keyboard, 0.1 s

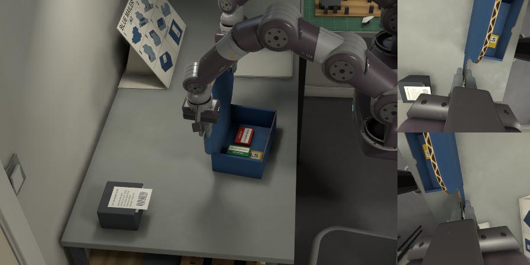R 28 1118 1487, -4 98 -17, -96 1 28, 10. L -58 1117 1194, 5 99 17, 96 0 -28, 10. Base. Camera 1321, -5 68 73, 100 7 0

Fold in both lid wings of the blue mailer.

R> d1 x10 L> d1 x10
